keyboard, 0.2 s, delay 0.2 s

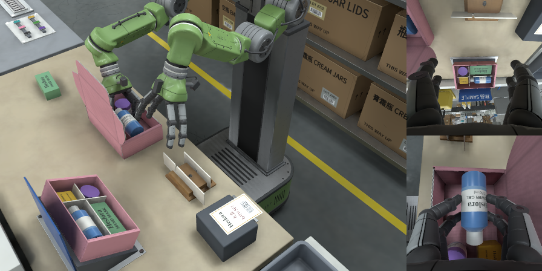R -246 911 990, 28 81 -51, -79 -12 -61, 39, tips 19 -27 146, 18 27 146, -18 27 146, -18 -27 146. L -116 754 790, -29 90 -31, 62 -7 -78, 126, tips 18 74 147, 18 -74 147, -18 -74 147, -18 74 147. Base. Camera 977, 0 70 71, 100 0 0

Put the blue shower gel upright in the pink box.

R> a1 f9 x15 thumb 0 -8 3 index 0 11 5 middle 0 11 5 ring 0 -12 4
